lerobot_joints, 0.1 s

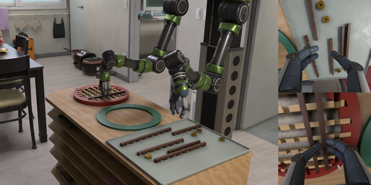R joints -2 16 92 -39 -106 -99, 560 -267 880, 0 5 -100, 3 100 5, 10, tips 0 -15 146, 12 13 146, -12 13 146. L joints 8 17 107 -38 -104 -127, 545 355 973, 1 0 -100, 21 98 0, 32, tips 0 25 145, 12 -24 146, -12 -24 147. Torso joints 640. Base. Camera 1505 1356 1527, -56 -76 -32, -81 59 3
{"right_j1.pos": -1.7, "right_j2.pos": 16.5, "right_j3.pos": 92.3, "right_j4.pos": -39.2, "right_j5.pos": -106.4, "right_j6.pos": -99.0, "right_grip.pos": 8, "right_thumb_x.pos": 0.0, "right_thumb_y.pos": -14.6, "right_thumb_z.pos": 145.9, "right_index_x.pos": 11.5, "right_index_y.pos": 12.6, "right_index_z.pos": 146.4, "right_middle_x.pos": -11.5, "right_middle_y.pos": 12.9, "right_middle_z.pos": 146.4, "left_j1.pos": 8.3, "left_j2.pos": 17.1, "left_j3.pos": 107.3, "left_j4.pos": -38.3, "left_j5.pos": -103.9, "left_j6.pos": -126.9, "left_grip.pos": 25, "left_thumb_x.pos": 0.0, "left_thumb_y.pos": 25.1, "left_thumb_z.pos": 145.5, "left_index_x.pos": 11.5, "left_index_y.pos": -23.7, "left_index_z.pos": 146.2, "left_middle_x.pos": -11.5, "left_middle_y.pos": -23.7, "left_middle_z.pos": 146.8, "t1.pos": 640.4, "forward.pos": 0.0, "left.pos": 0.0, "turn_left.pos": 0.0}

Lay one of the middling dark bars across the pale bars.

{"right_j1.pos": -1.7, "right_j2.pos": 16.6, "right_j3.pos": 93.0, "right_j4.pos": -39.4, "right_j5.pos": -107.1, "right_j6.pos": -99.6, "right_grip.pos": 13, "right_thumb_x.pos": 0.0, "right_thumb_y.pos": -17.2, "right_thumb_z.pos": 145.9, "right_index_x.pos": 11.5, "right_index_y.pos": 15.8, "right_index_z.pos": 146.5, "right_middle_x.pos": -11.5, "right_middle_y.pos": 16.0, "right_middle_z.pos": 146.6, "left_j1.pos": 8.3, "left_j2.pos": 17.1, "left_j3.pos": 107.3, "left_j4.pos": -38.3, "left_j5.pos": -104.0, "left_j6.pos": -126.9, "left_grip.pos": 25, "left_thumb_x.pos": 0.0, "left_thumb_y.pos": 24.4, "left_thumb_z.pos": 145.4, "left_index_x.pos": 11.5, "left_index_y.pos": -23.1, "left_index_z.pos": 146.1, "left_middle_x.pos": -11.5, "left_middle_y.pos": -23.8, "left_middle_z.pos": 146.7, "t1.pos": 640.3, "forward.pos": 0.0, "left.pos": 0.0, "turn_left.pos": 0.0}
